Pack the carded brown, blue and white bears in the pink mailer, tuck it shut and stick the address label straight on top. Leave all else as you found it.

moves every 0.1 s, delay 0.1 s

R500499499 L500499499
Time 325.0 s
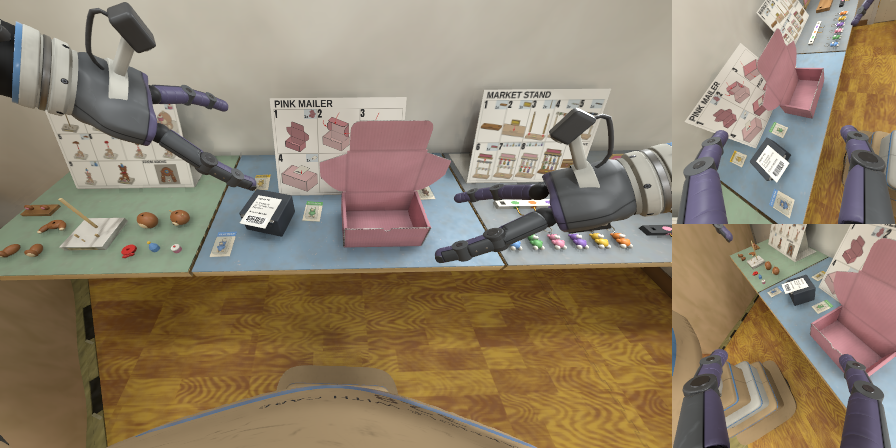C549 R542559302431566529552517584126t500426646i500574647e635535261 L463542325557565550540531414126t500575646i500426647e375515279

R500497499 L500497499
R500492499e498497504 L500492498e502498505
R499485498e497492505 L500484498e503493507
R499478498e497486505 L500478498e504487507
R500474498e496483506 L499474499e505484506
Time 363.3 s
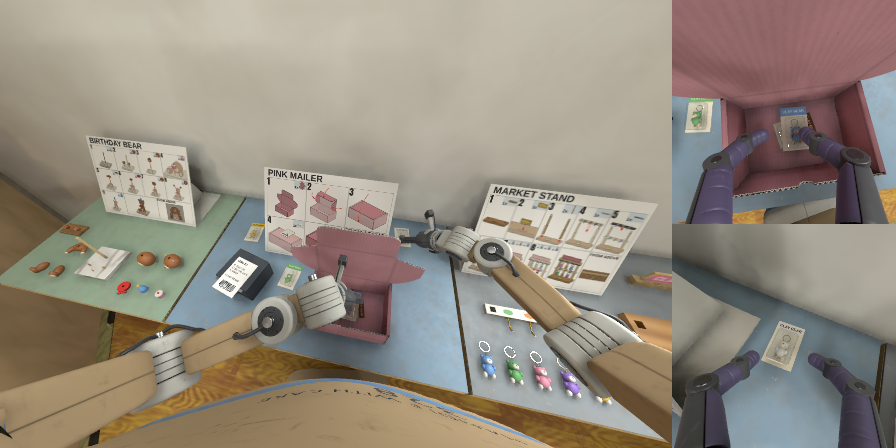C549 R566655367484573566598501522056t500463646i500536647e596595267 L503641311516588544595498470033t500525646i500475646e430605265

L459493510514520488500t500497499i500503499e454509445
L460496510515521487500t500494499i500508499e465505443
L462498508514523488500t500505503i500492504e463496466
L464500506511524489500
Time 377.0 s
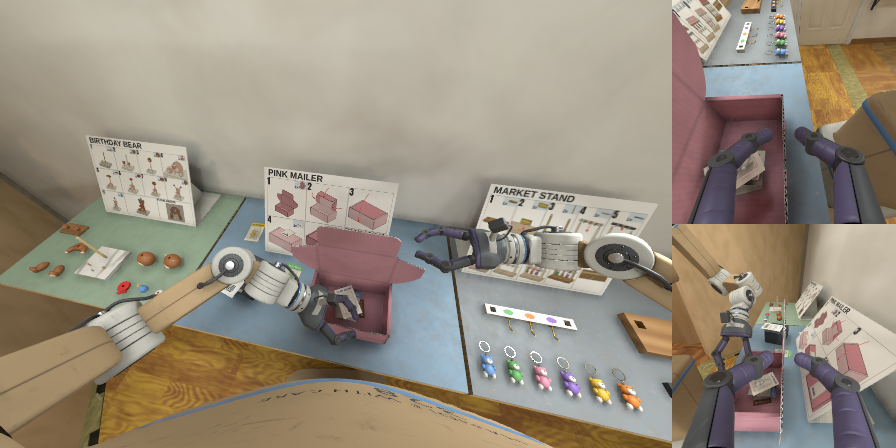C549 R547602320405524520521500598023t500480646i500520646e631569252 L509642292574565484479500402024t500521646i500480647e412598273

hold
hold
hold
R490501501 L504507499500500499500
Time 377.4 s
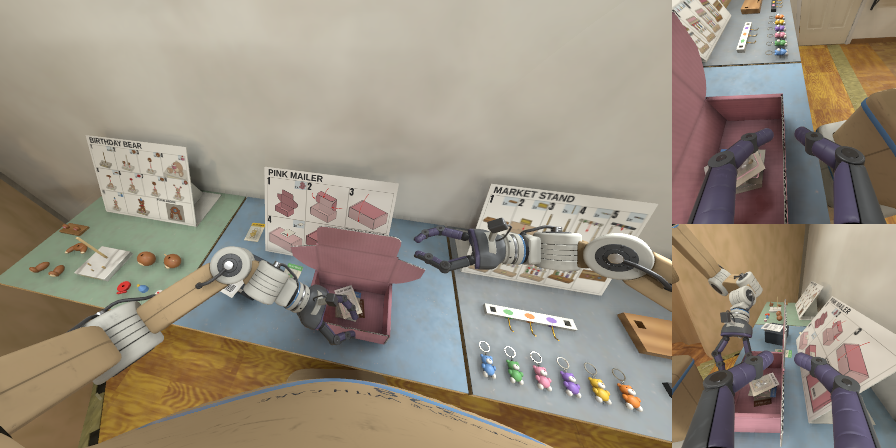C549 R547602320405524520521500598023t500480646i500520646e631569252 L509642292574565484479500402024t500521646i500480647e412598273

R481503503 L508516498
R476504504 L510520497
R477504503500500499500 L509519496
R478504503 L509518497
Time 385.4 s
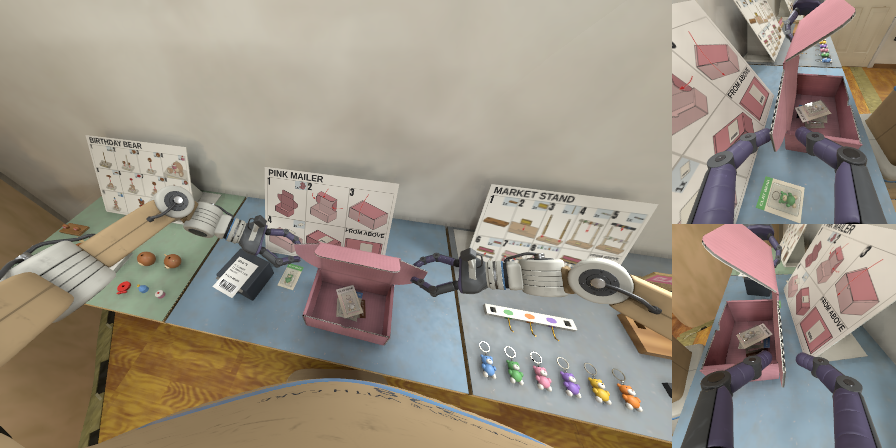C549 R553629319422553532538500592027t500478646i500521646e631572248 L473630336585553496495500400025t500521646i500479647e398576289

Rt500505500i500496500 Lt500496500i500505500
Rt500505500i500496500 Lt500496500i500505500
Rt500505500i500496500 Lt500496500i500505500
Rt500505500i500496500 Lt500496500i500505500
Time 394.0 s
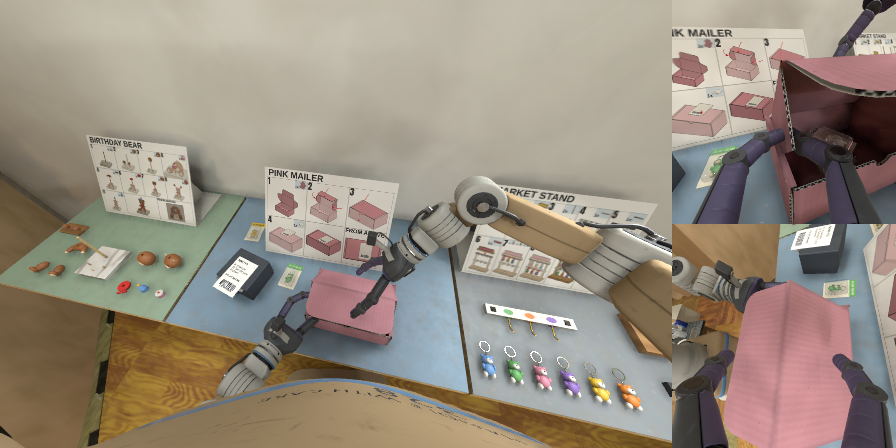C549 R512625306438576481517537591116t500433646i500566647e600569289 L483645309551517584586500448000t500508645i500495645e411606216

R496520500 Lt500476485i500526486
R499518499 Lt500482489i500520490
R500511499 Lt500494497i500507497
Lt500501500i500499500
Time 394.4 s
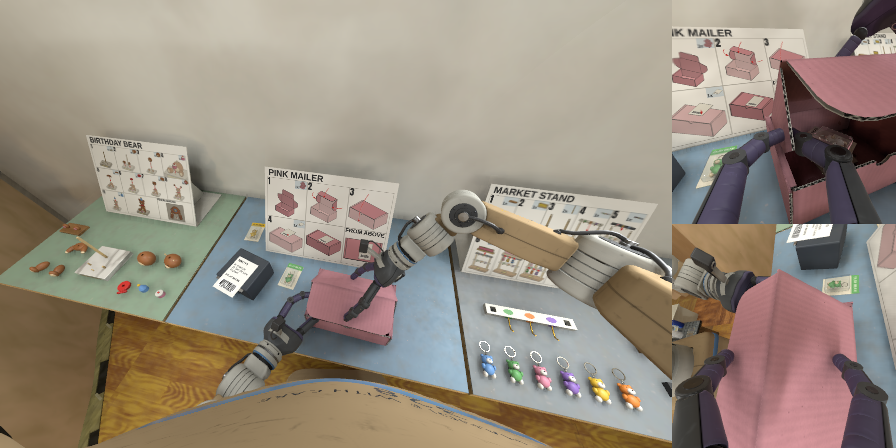C549 R510633307438576481518537591116t500433646i500566647e596573289 L483645309551517584586500448000t500509645i500495645e411606216

Lt500503500i500497500
Rt500501500 Lt500504500i500495500
Lt500508500i500491501
Rt500502500 Lt500506500i500490501
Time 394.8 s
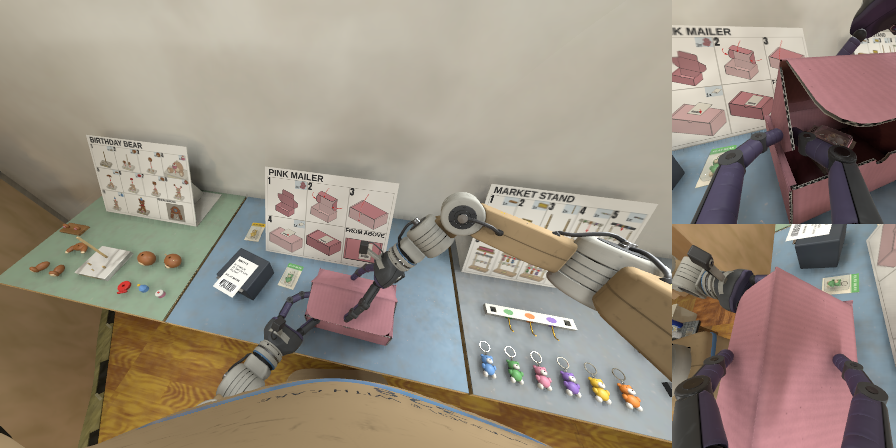C549 R510634307438576482518537591116t500433646i500566647e596574289 L483645309551518584585500448006t500513646i500491645e411606216

Li500494501
Rt500502500i500500499
Rt500502500
L500498497
L497497486
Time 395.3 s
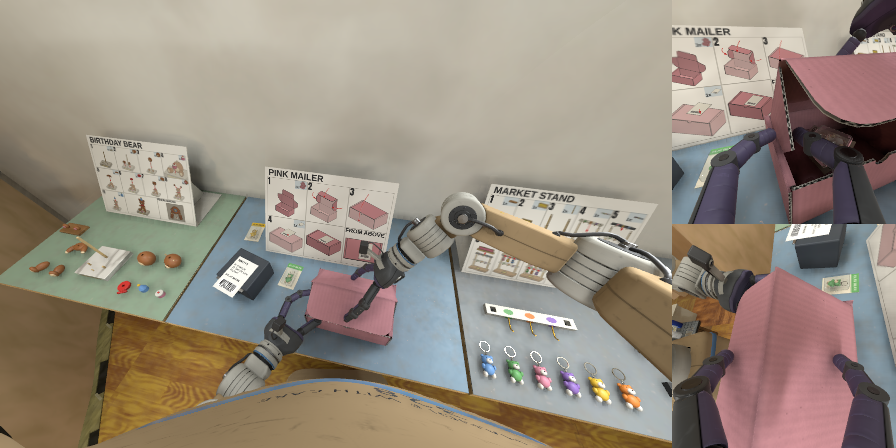C549 R510634307438576482518537591116t500433646i500566646e596574289 L483645309551518584585500448018t500518646i500483646e411606217

R500500499i500492500 L491496474t500506500i500494500
R500501498503500499500t500501501i500486501 L477494469
R500503498506499497500i500486501 L462492473
R499503499508499496500i500486501 L452492486
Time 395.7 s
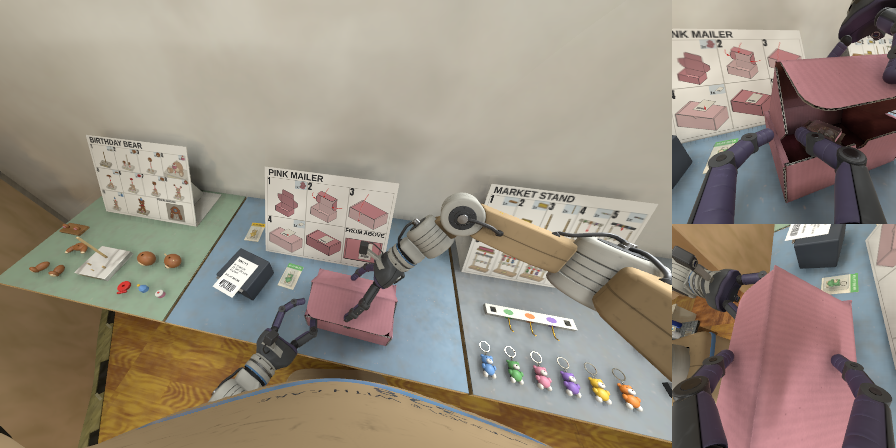C549 R510634307438577483518535592112t500433646i500561646e596574288 L479644301551518584585500448026t500522646i500479646e406602210

R499504500507499496500t500501500i500494500 L447495498501500501500
R500504500507499497500t500509502i500493501 L448498505504504508500
R500504500507499497500i500496501 L453500506508508515500
R500503500507499497500t500512501i500493500 L463500506510511520500e463480522
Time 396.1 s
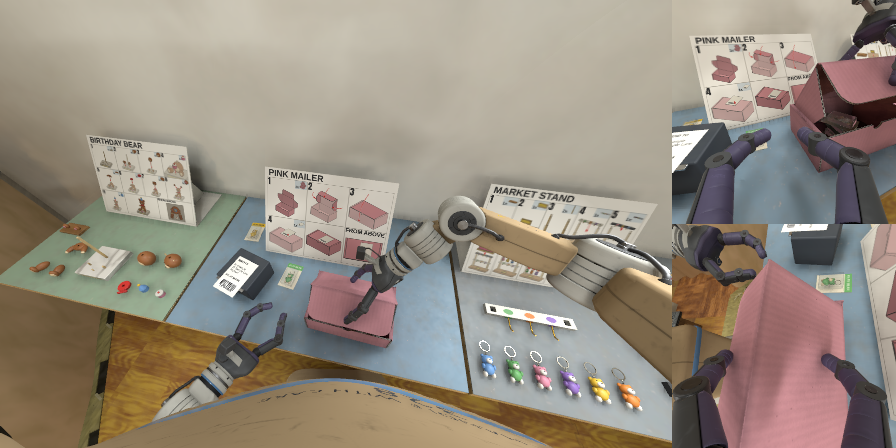C549 R510636307442581489518525595101t500434646i500551646e596574288 L459642299552519583584504446030t500524646i500477646e391593209

R500503501506499498500i500493500 L470500505511513522500
R500503501505500498500t500507500i500492500 L476500504511513522500
R501503501505500498500t500507500i500491500 L480500503511513521500
R501503500505500498500t500508500i500492500 L481500503513514521500
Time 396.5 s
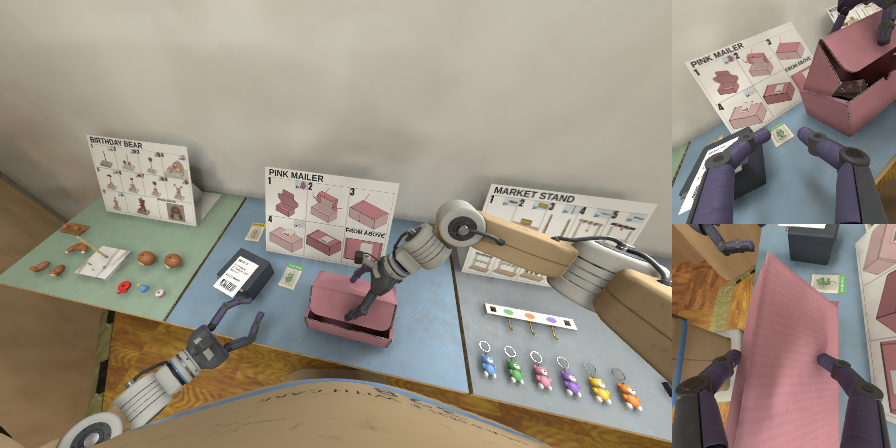C549 R510637308445583495517517597088t500442647i500547647e597575288 L447642301559523577571532437030t500524646i500477646e377585217

R501503500505499498500t500508500i500492500 L482500503513514520500
R501503501504499498500t500508500i500491500 L482500502513515520500
R502503501504499498500 L483499502513515519500
R502503501504500499500t500507500i500492499 L482499503514515519500
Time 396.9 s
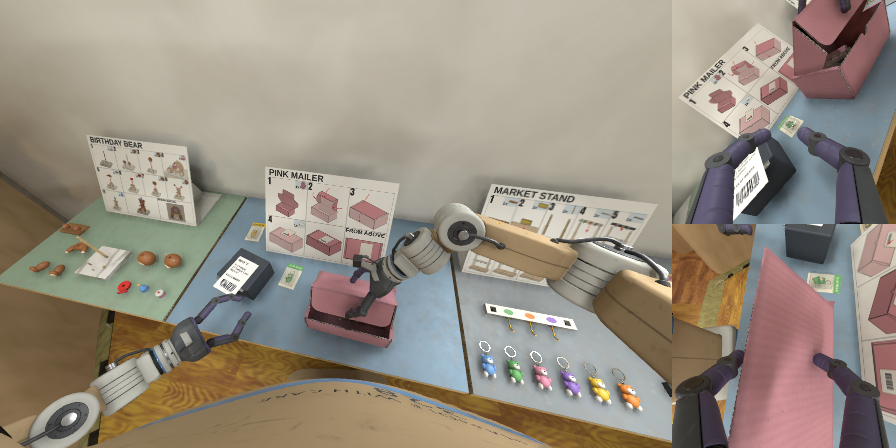C549 R511638309448585501517509598077t500448646i500541647e596575288 L438643303567528568540563434030t500524646i500477646e370578225

R502503501504500499500 L481500503514516518500
R502503501504499499500t500509500i500492499 L480500503515516517500
R502503500505499498500t500509500i500492500 L477500504515517517500
R501507497509500497500t500509500i500491500 L471500504516517516500
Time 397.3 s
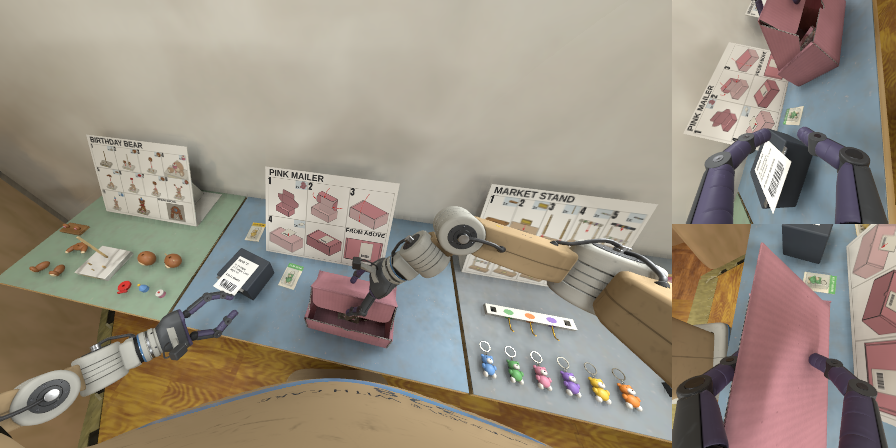C549 R511639310449586505516504599068t500451646i500536646e597575287 L431644304573533559508582444030t500524646i500477646e365572231

R500511493515500496500t500509499i500490499 L465500505515516514500
R499515490520500496500t500506499i500492499 L465501505509510509500
R498518489523499496500t500504500i500493499 L469501505504504504500
R499517491521499496500t500502500i500495500 L481500503
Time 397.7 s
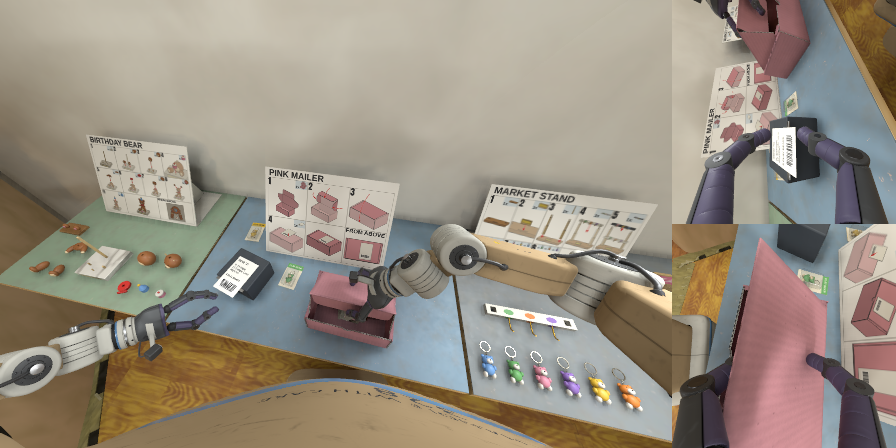C549 R511642309453586522516484597059t500457646i500533646e598579284 L418645306578537550482591462030t500524646i500477646e363568237

R500515493517500497500t500501500i500497500
R502510496510500498500t500500501i500497500 L500498500
Ri500497500
Rt500501500i500497500
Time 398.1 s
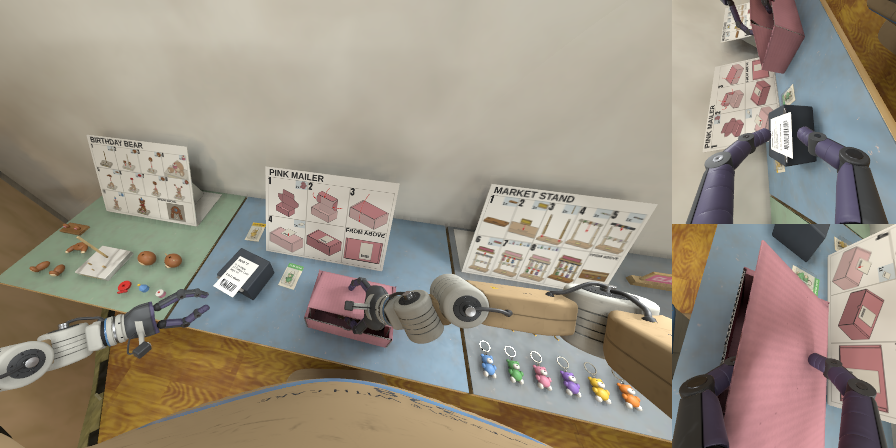C549 R510647307457580542514460591064t500456646i500536646e600587276 L412645307578537550481591463030t500524646i500477646e363568238

Rt500501500
hold
Ri500497500
L502499499
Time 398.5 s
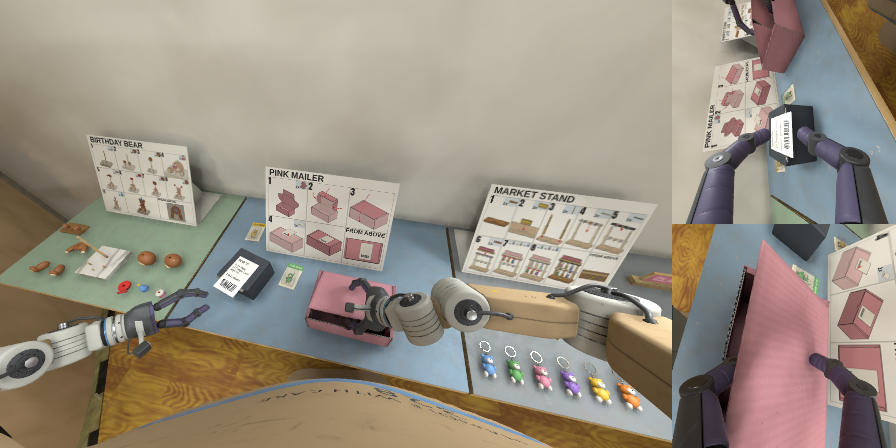C549 R510648307457580542513460590067t500454646i500537646e600587275 L412645307578537550481591463030t500524646i500477646e363568238

Rt500501500 L503499499
hold
L502498499
hold
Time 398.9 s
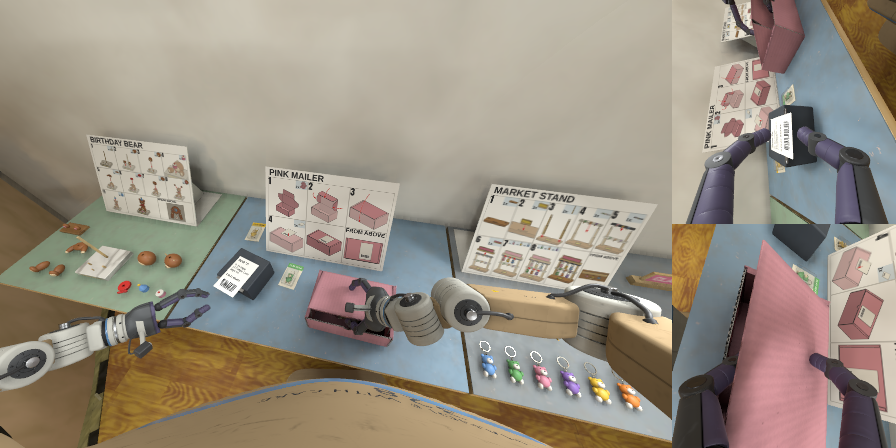C549 R510648307457580542513460591068t500453646i500537646e600587275 L413645307578537550481591463030t500524646i500477646e363568238

Ri500497501
R501500499497500501500t500501500i500499500
R500498499492501502500t500501500i500499500
R500495499486501503500t500498500i500501500
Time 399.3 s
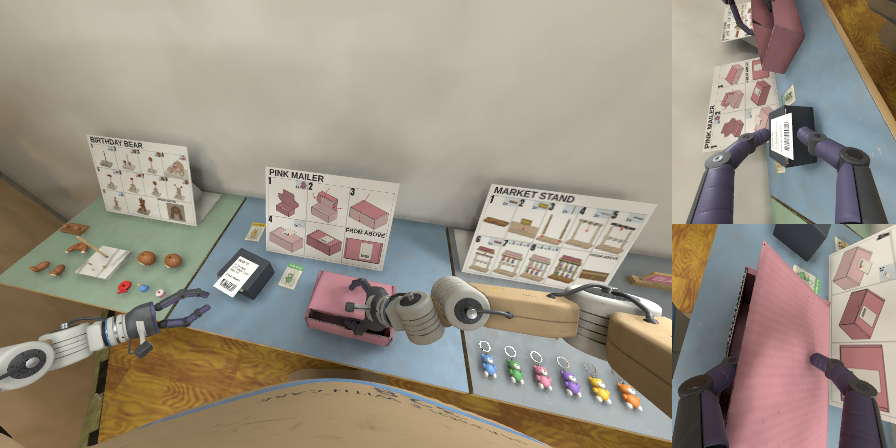C549 R510648307456580540514462591070t500452646i500539646e600587276 L413645307578537550481591463030t500524646i500477646e363568238

R500494498481501503500t500497500i500502500
R501494496479501503500t500492500i500511500
R501494495480501503500t500493500i500511500
R501492495485501503500t500495499i500509500
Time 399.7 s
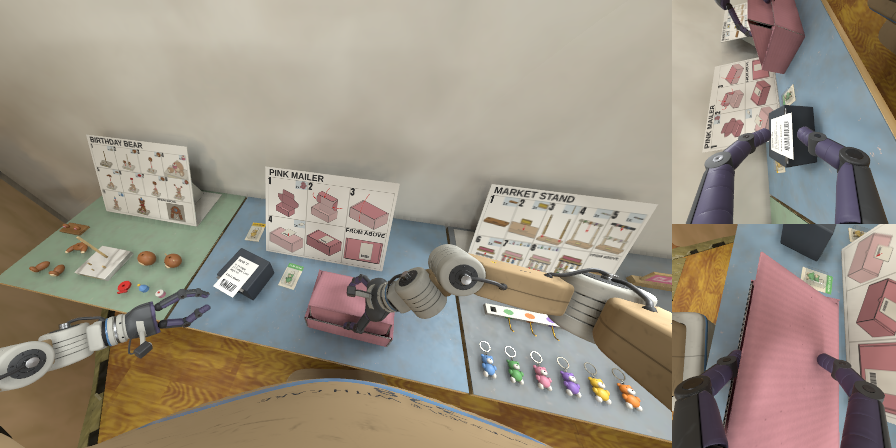C549 R510645305453586521517485597089t500444646i500549646e598584280 L413645307578537550481591463030t500524646i500477646e363568238

R501486495490501502500t500499500i500505500
R498480489t500505500i500501500
R494478476501500499500i500498500e494493509
R492486469501500500500i500497500
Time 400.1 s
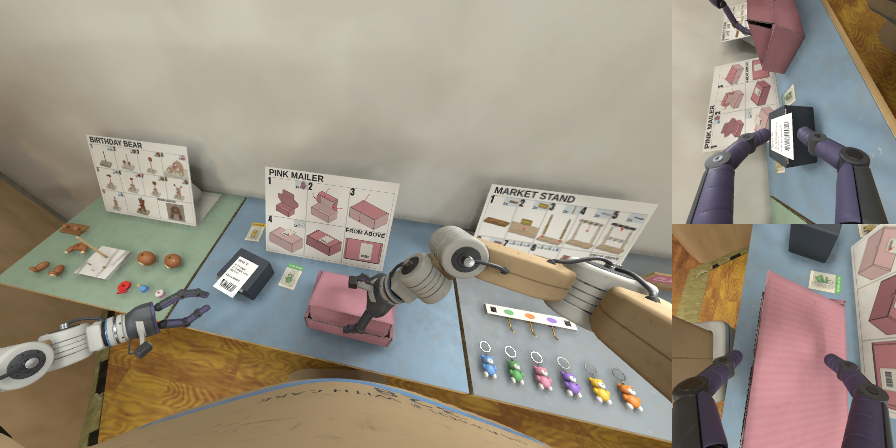C549 R509640302451586512518497598094t500445646i500555646e597581283 L413645307578537550481591463030t500524646i500477646e363568237

R494500472495500502500
R497513480488500504500t500501500
R499519487486500504500
R500520491487500504500i500497501
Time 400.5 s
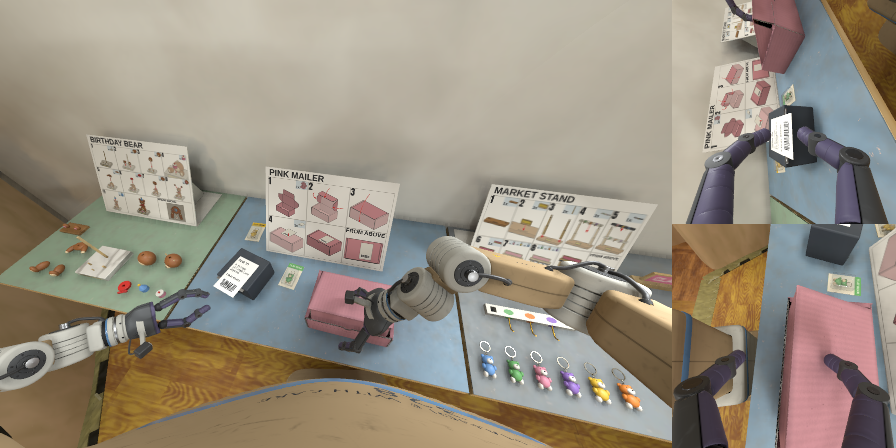C549 R506641292448586505518505598091t500447646i500555646e596582283 L413645307578537550481591463030t500524646i500477646e363568238

R500518495489500504500i500496501
R500514497492500503500i500495501
R501508498i500495501
R502500497i500496501
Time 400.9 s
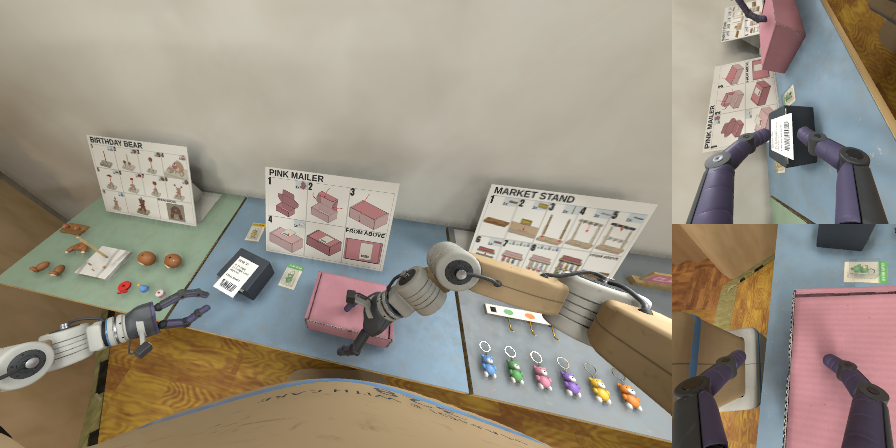C549 R506646291445583495518518597089t500447646i500553646e596585280 L413645307578537550481591463030t500524646i500477646e363568238

R502490497i500496502
R508482503501502503500t500509500i500486501
R521479512506507507500t500511500
R535484519511511510500t500510500i500489499
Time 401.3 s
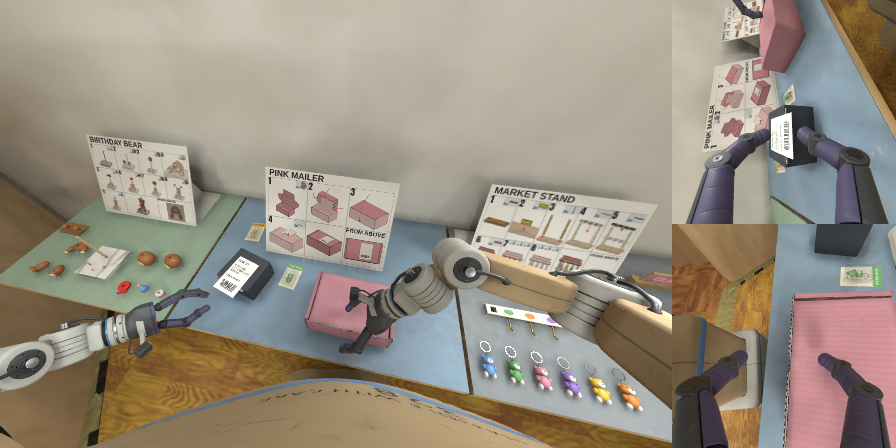C549 R508642291443582497520517597076t500452646i500545647e599584279 L413645307578537550481591463030t500524646i500477646e364568237

R541488523514513512500t500506500i500495500
R543491525516514513500t500504500i500495500
R544492526517514513500t500504500i500495500
R540492524515513512500t500505500e533487456
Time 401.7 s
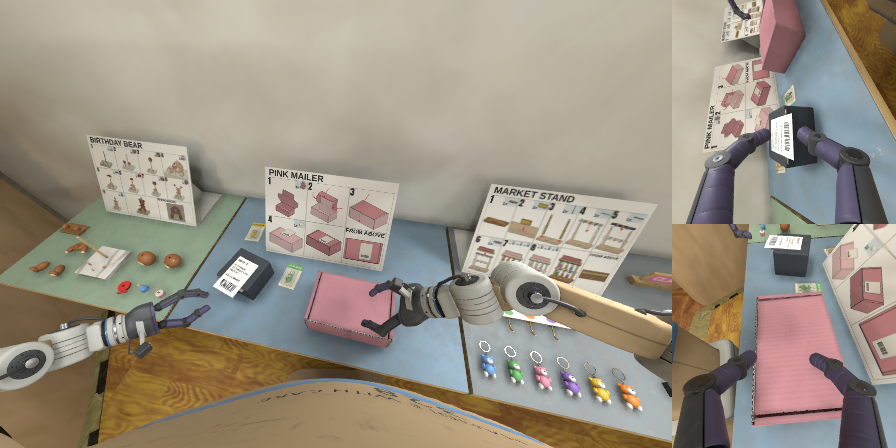C549 R523637301432570523535503594060t500461646i500537647e618582263 L413645307578537550481591463030t500524646i500477646e363568238

R534493521513511510500t500502500i500497500
R524495515510508507500t500508499i500488498
R512497507t500501500i500499500
R504498501502502501500i500502500
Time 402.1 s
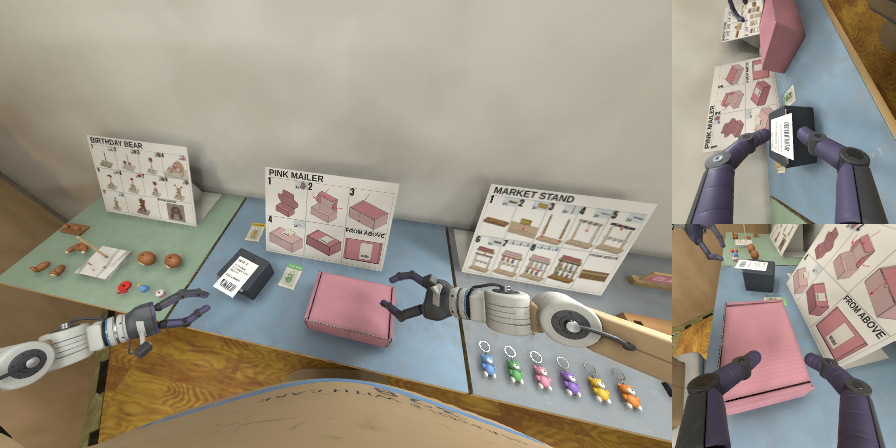C549 R535635309429557542547494588045t500467646i500529646e628578249 L413645307578537550481591463030t500524646i500477646e363568238

hold
Rt500499500
L501502501501500500500i500502500
L503510507504501498500t500496499i500507498
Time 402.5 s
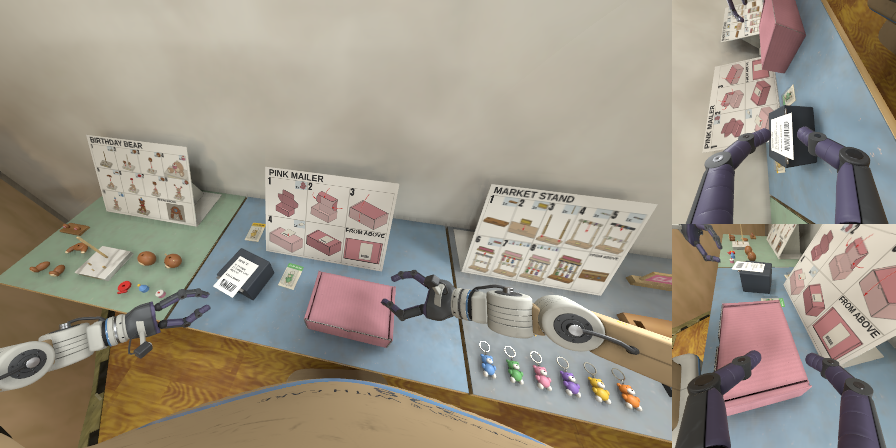C549 R535635310429556543548493587051t500465646i500533646e628578248 L413645307578537550481591463030t500524646i500477646e363568238

L506517513507501496500t500500501i500501500
L508520516508501496500t500496499i500506498
L508517517507500497500t500501501i500500501
L508509515t500496499i500506499
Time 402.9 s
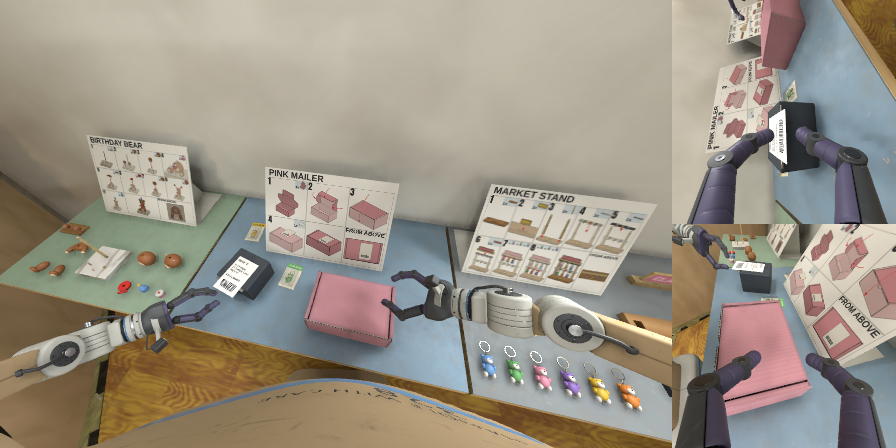C549 R535635310430556543548493587051t500465646i500533646e628578248 L415651312580529552485594470024t500522646i500481646e369579242

R501499499 L508503513501500500500t500500501i500499501
L508500512t500495499i500506499
L506499511500500500500t500500501i500496501
hold
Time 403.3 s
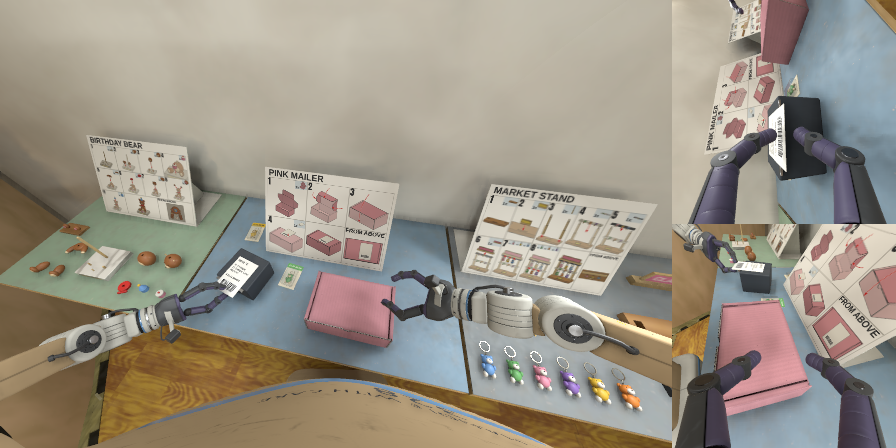C549 R535635310429556543548493587051t500465646i500533646e628578248 L418654318581526553486595474017t500518645i500485645e374584246

hold
Lt500501500
Lt500494500i500504501
Lt500494500i500504500
Lt500495500i500505500
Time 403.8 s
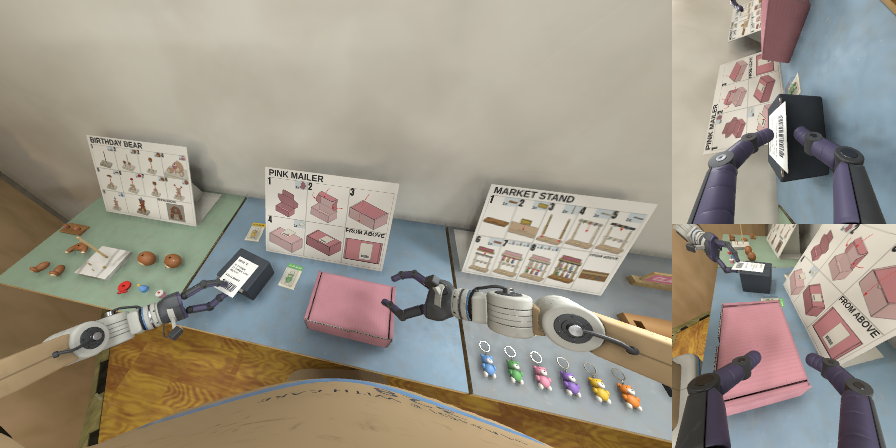C549 R535635310429556543548493587051t500465646i500533646e628578248 L418654319581526553486595473021t500519646i500481647e374584248

Lt500494500i500506500
Lt500495500
Lt500494500i500505500
Lt500494500i500506500
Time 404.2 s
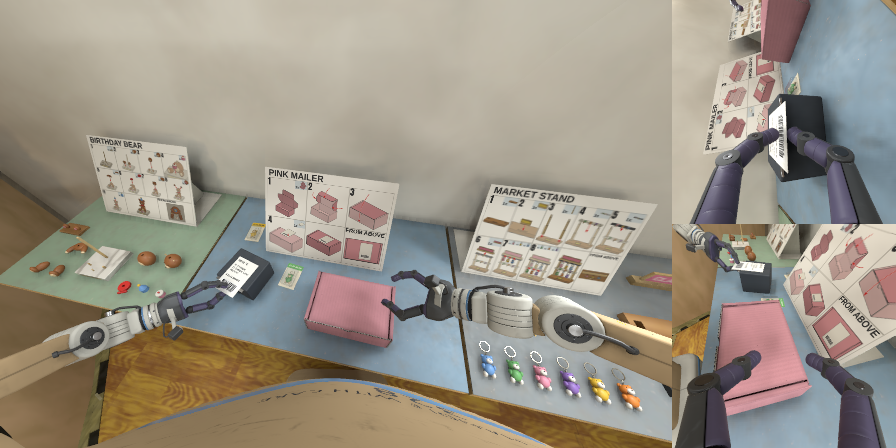C549 R535635310429556543548493587051t500465646i500533646e628578248 L418654319581526553486595473006t500510646i500488647e374584247

Li500506500
Li500506500
Lt500496498i500506497
Lt500492495i500512493
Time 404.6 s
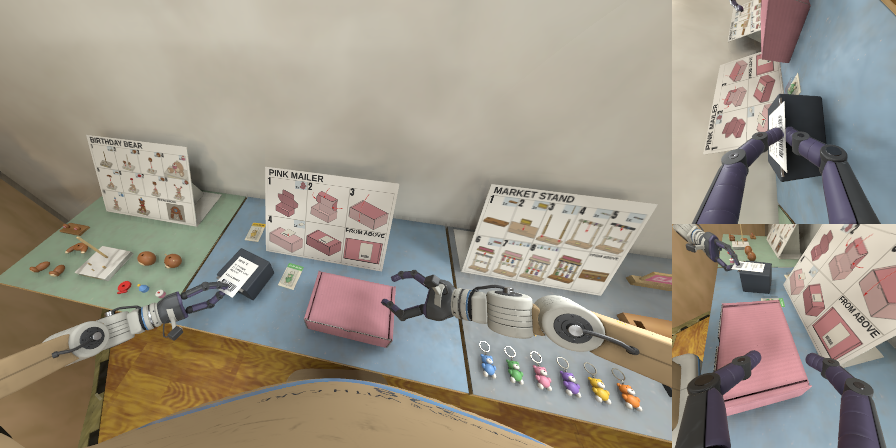C549 R535635310429556543548493587051t500465646i500533646e628578248 L418654319581526553486595473000t500506647i500491648e374584247

Lt500488494i500516491
L500495498
L498486494i500516492
L496479490
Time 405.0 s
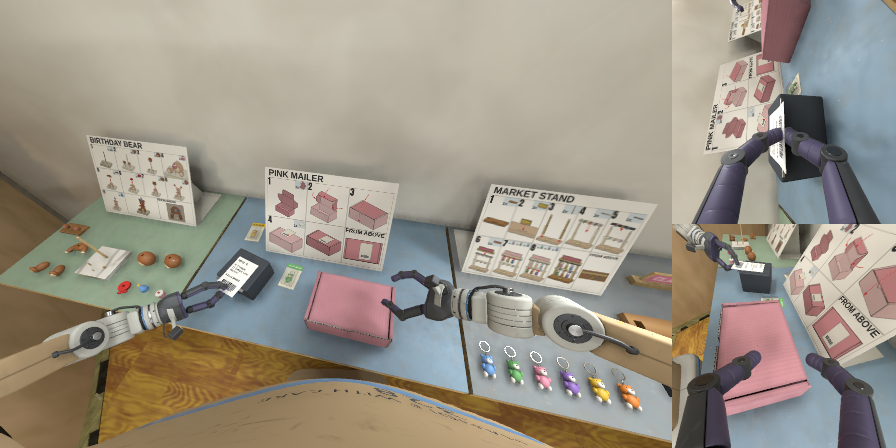C549 R535635310429556543548493587051t500465646i500533646e628578248 L418653319581526553486595474000t500505646i500492647e374584247

L494475487
L494473487
L494474487
L494475488
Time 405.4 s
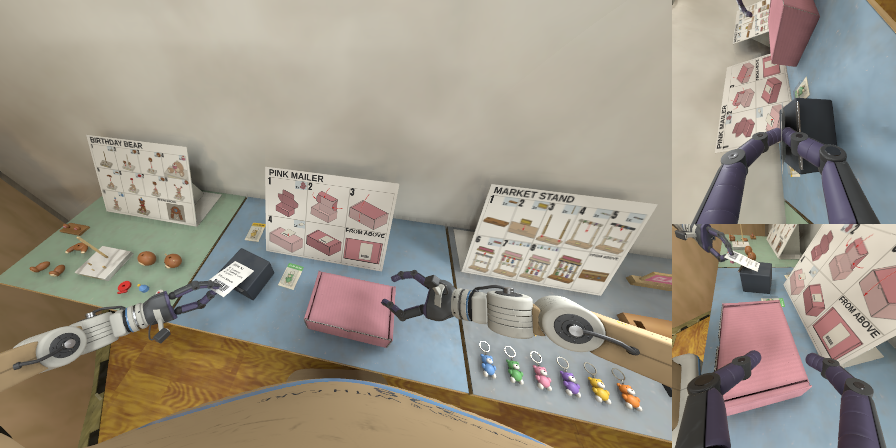C549 R535635310429556543548493587051t500465646i500533646e628578248 L416644316581527553486595473000t500504646i500492647e368576241

L494476488
L496481490
L498489494
hold
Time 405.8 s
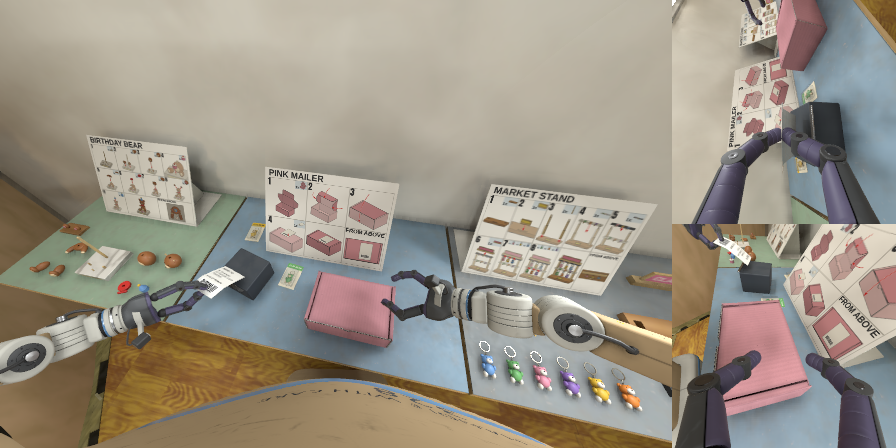C549 R535635310429556543548493587051t500465646i500533646e628578248 L414636311581527553486595473000t500504646i500492647e363568237

hold
hold
Rt500505500i500496500 L507489493
L516480487
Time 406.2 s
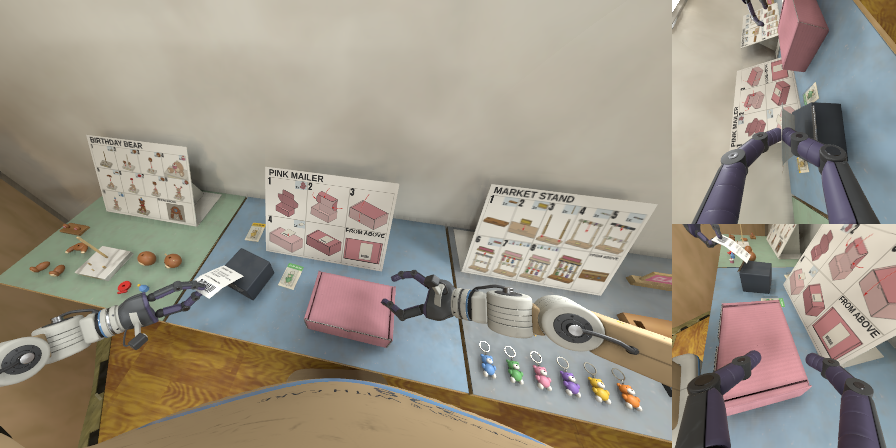C549 R535635310429556543548493587051t500465646i500533646e628578248 L414635311581526553486595473000t500504646i500492647e363567237

Rt500505500i500496500 L533481487501499500500
Rt500505500i500496500 L548488490501498500500
Rt500505500i500496500 L557493493500496500500e504511497
Rt500505500i500496500 L559495494500496500500e508520496
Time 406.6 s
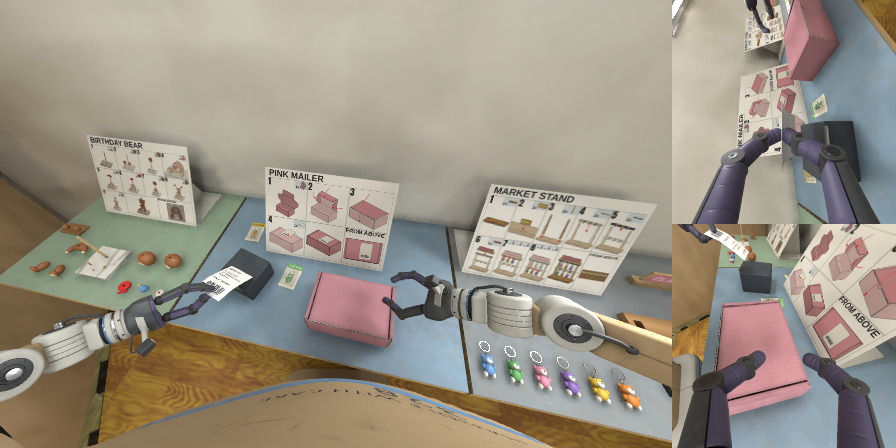C549 R535635310429556543548493587041t500471646i500529646e628578248 L426629307580526554486596474000t500504646i500492647e361562235

Rt500505500i500496500 L560496496500495500500e513529494
Rt500505500i500496500 L559497495500495500500e518535492
Rt500505500i500496500 L559497495501494500500e524540490
Rt500505500i500496500 L560498494500494500500
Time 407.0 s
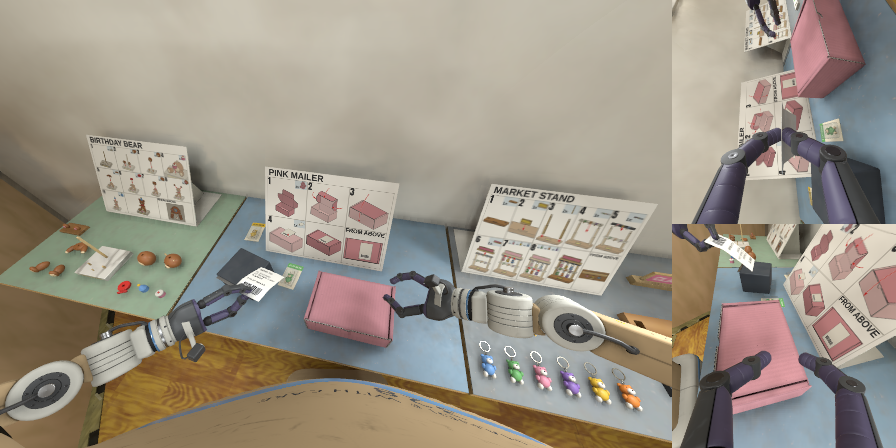C549 R535635310429556543548493587030t500478646i500524646e628578248 L449628305576526560489596473000t500504646i500492647e365573232

Rt500504500i500496500 L560498495500493500500
Rt500504500i500496500 L559498495500494500500
Rt500504500i500496500 L559497495500494500500
Rt500504500i500496500 L559497495500495500500
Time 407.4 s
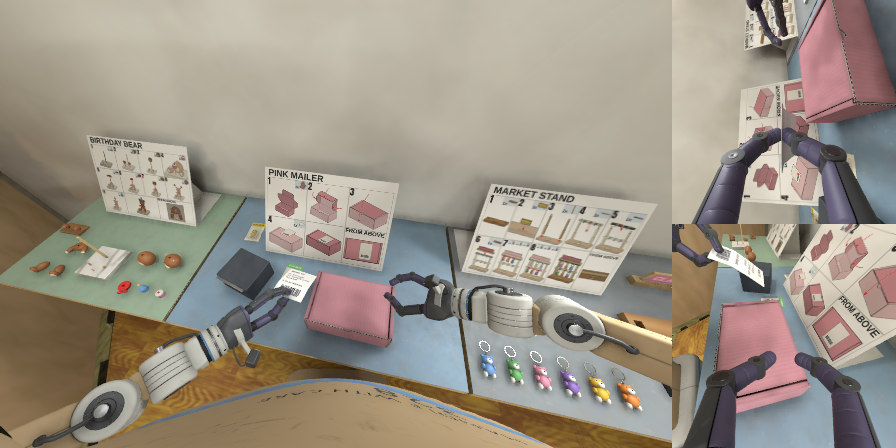C549 R535635310430556543548493587019t500484646i500519646e628578248 L473628304570525567492596472000t500504646i500492647e380591227

Rt500504500i500496500 L558498495500496500500
Rt500504500i500496500 L558499496500497500500
Rt500504500i500496500 L551502496500498500500
R498499500t500504500i500496500 L542507497
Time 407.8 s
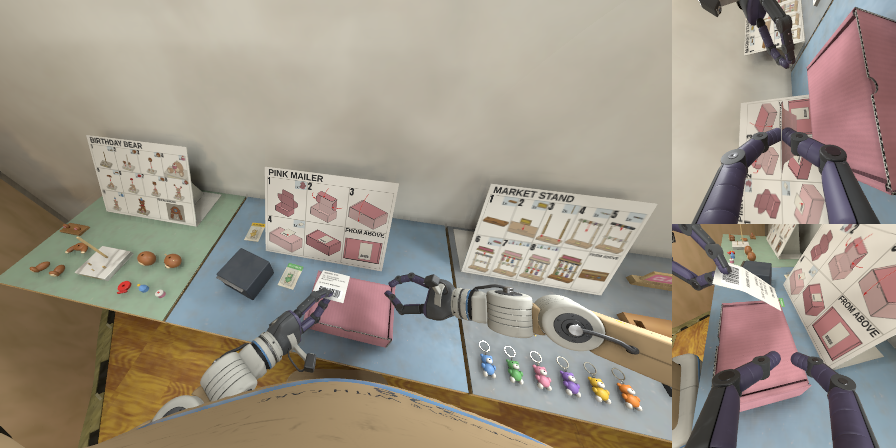C549 R535635310429556543548493587011t500488646i500515646e628578248 L494627302566525571494596472000t500504646i500492647e404605222

R489502505500499500500t500504500i500496500 L524512498497499501500
R480505510t500504500i500496500 L509517500494500502500
R472509513500498500500i500496500 L500519500490500502500
R469511514500498501500i500496500 L498518498488500502500
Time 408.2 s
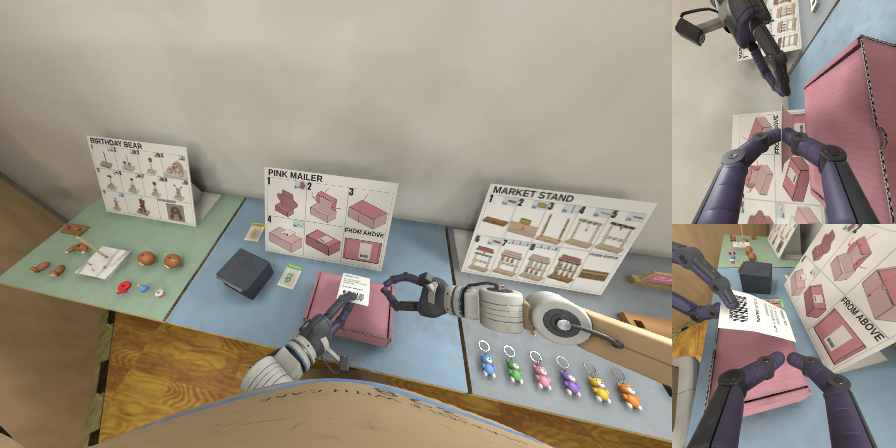C549 R531636312429556542547494588000t500494646i500510646e624581251 L509632302564528571493595469000t500504646i500492647e416608222

R472512511498499501500i500495500 L498517495487500503500
R477511507497500501500i500499500 L498517494486500504500
R480511503496500500500t500505498i500494497 L498514494487500503500e499501508
R482510502496500500500 L498509495488500503500e499501509
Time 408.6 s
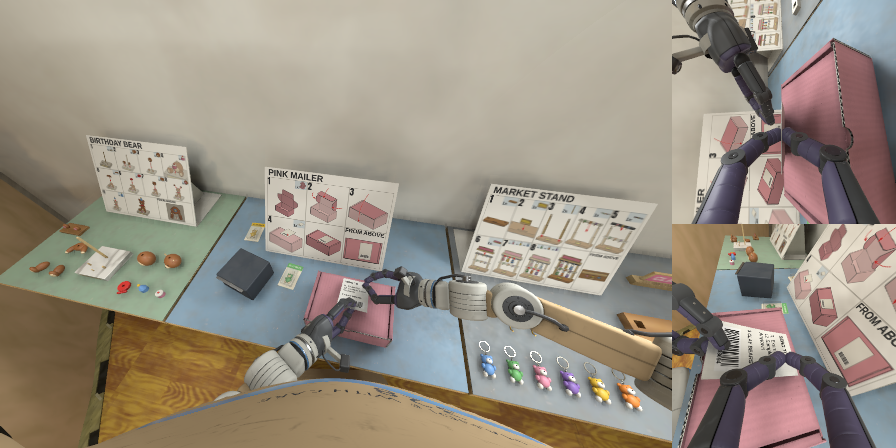C549 R520641317427556540546497589000t500494646i500508647e615588257 L509641300563543565489587453000t500504646i500492647e418609223

R489505501 L498504497e499501505
R496501500i500495498 Le500500502
R499499499500500500500
R500499499
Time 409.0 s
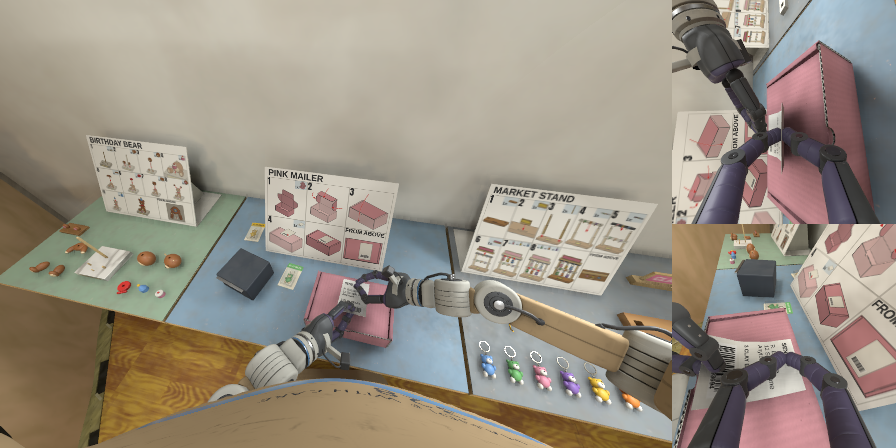C549 R516644318427557538546500589000t500495646i500508646e611590259 L508644299562551560487582444000t500504646i500492647e417609225

Rt500503498
Ri500495498
Ri500496498
Rt500503499 L499499499
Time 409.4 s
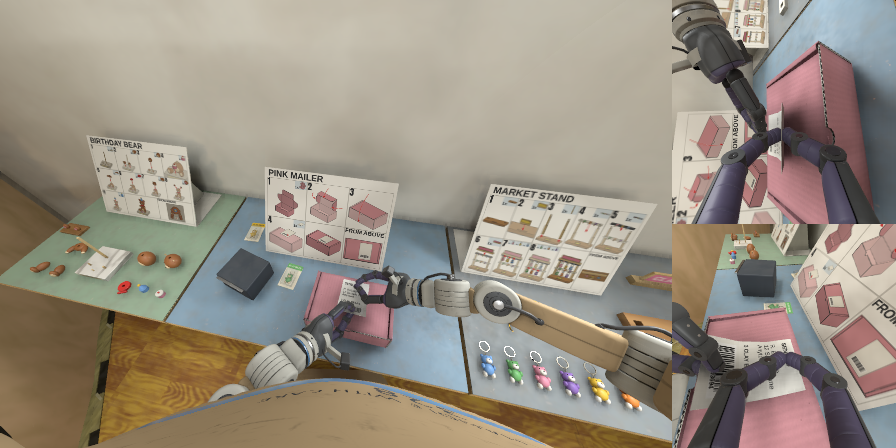C549 R516644318427557538546500589000t500495646i500508646e611591259 L508644299562551560487582444000t500504646i500492647e417609225

R500499499 L498499499
hold
hold
hold
R496506499
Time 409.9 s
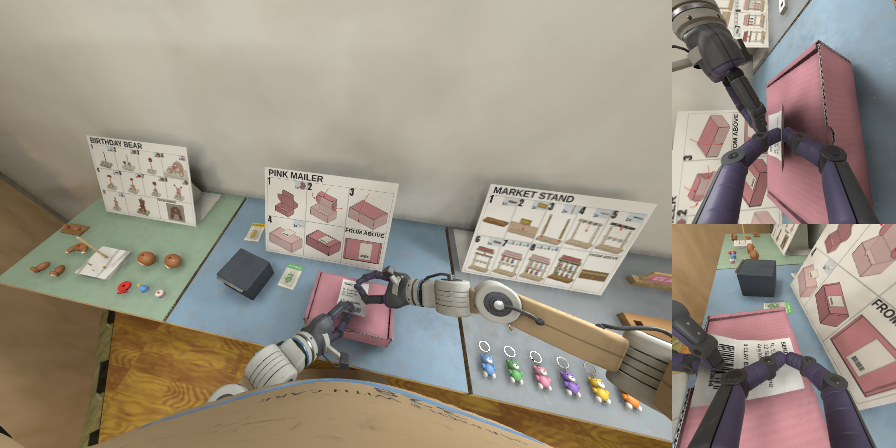C549 R516645318427557538546500589000t500495646i500508646e611591259 L508644299562551560487582444000t500504646i500492647e417609225

R493513499
R494515498
R498512499 Lt500493497i500513494
R501509498t500504498i500493497 Lt500498499i500505498
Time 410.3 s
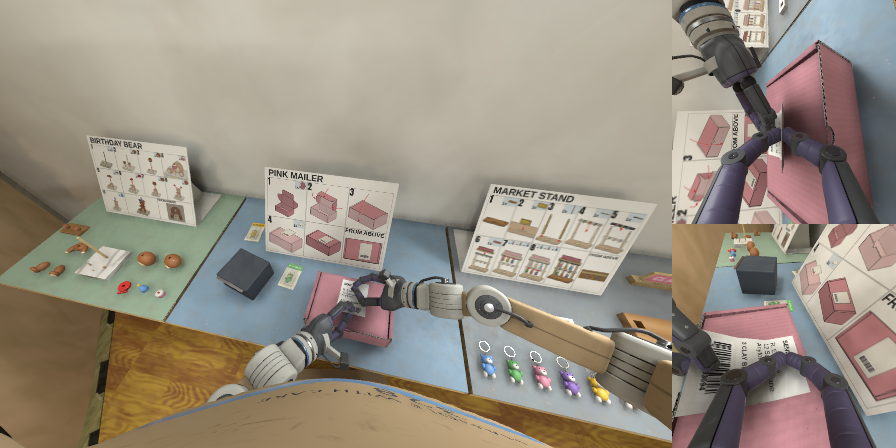C549 R514649318426556538546500589000t500495646i500508646e608593259 L508644299561551560487582444000t500504646i500492647e417609225

Rt500508496i500487495 Lt500501500i500499500
Rt500510495i500484493 Lt500503500i500497500
Lt500505500i500495500
Lt500512500i500491500
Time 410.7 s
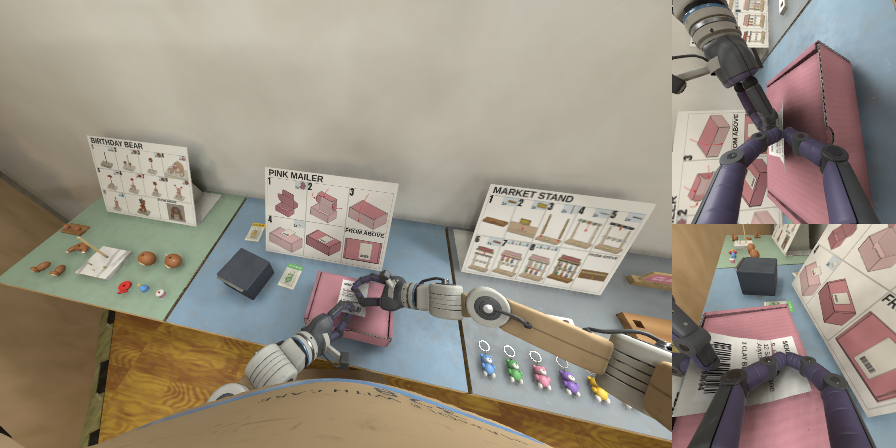C549 R514649318426555538545500589000t500496645i500507646e608593259 L508644300562551560487582444000t500506646i500490647e417609225

Rt500511495i500484493 Lt500512500i500495500
Lt500510500
L499499499499501500500t500505499
L499499498
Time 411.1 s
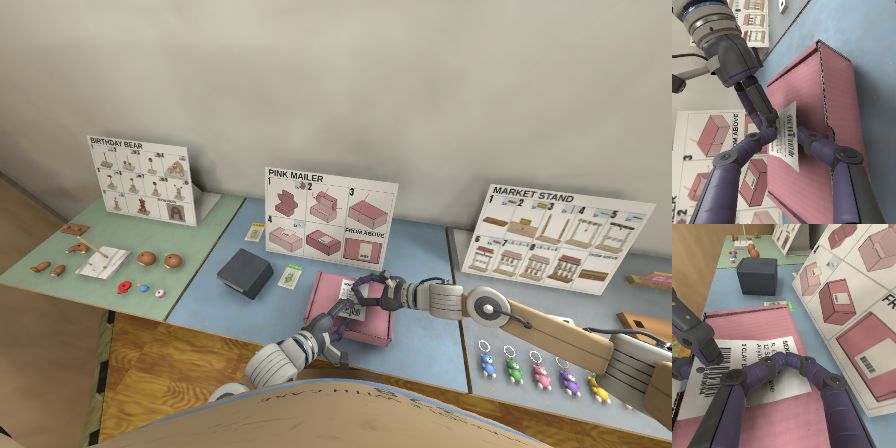C549 R514649318426555538545500589000t500496645i500507646e608593259 L508644300561551560487582444019t500520646i500484647e417609225

L499499497t500500499
L499499495t500498500
Lt500497500
L498498495t500497500
